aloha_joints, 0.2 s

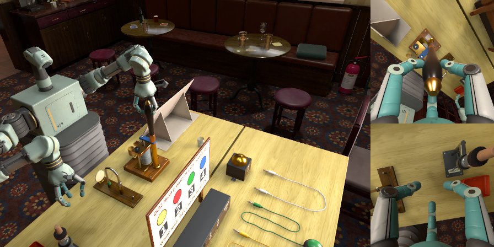R joints 95 61 -80 125 -138 117 -25, 465 -300 209, 33 -6 -94, -62 -77 -16, 53, tips 0 -34 146, 30 17 147, -30 17 146. L joints 122 22 -97 71 -111 130 -10, 540 136 390, 3 0 -100, 97 -23 3, 37, tips 0 27 145, 23 -14 146, -21 -13 145. Torso joints 317. Base. Camera 1240 -676 1085, -43 68 -59, 86 51 -3
[2.137, 0.382, -1.697, 1.232, -1.939, 2.265, -0.177, 0.26, 0.000, 0.027, 0.145, 0.023, -0.014, 0.146, -0.021, -0.013, 0.145, 1.653, 1.058, -1.404, 2.189, -2.413, 2.034, -0.439, 0.37, 0.000, -0.034, 0.146, 0.030, 0.017, 0.147, -0.030, 0.017, 0.146, 0.317, 0.000, 0.000, 0.000]

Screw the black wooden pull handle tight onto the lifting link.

[2.147, 0.359, -1.724, 1.185, -1.929, 2.293, -0.226, 0.14, 0.000, 0.002, 0.133, -0.009, 0.005, 0.125, 0.008, 0.005, 0.125, 1.653, 1.059, -1.403, 2.191, -2.412, 2.034, -0.438, 0.38, 0.000, -0.034, 0.146, 0.030, 0.017, 0.147, -0.030, 0.017, 0.146, 0.317, 0.000, 0.000, 0.000]
